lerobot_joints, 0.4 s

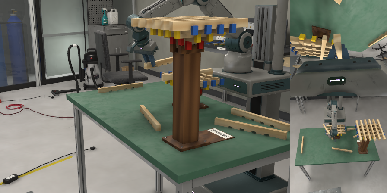R joints -9 45 -10 71 -5 90 -24, 586 -7 1004, -44 -22 -87, 44 -90 0, 18. Torso joints 530. Base. Camera 1369 1476 1293, -44 -86 -26, -89 45 -1
{"j1.pos": -9.2, "j2.pos": 45.4, "j3.pos": -9.6, "j4.pos": 71.4, "j5.pos": -5.3, "j6.pos": 90.5, "j7.pos": -23.9, "grip.pos": 16, "t1.pos": 529.7, "forward.pos": 0.0, "left.pos": 0.0, "turn_left.pos": 0.0}

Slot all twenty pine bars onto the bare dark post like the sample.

{"j1.pos": -14.2, "j2.pos": 39.0, "j3.pos": -9.6, "j4.pos": 85.2, "j5.pos": 5.0, "j6.pos": 86.0, "j7.pos": -5.0, "grip.pos": 0, "t1.pos": 529.6, "forward.pos": 0.0, "left.pos": 0.0, "turn_left.pos": 0.0}
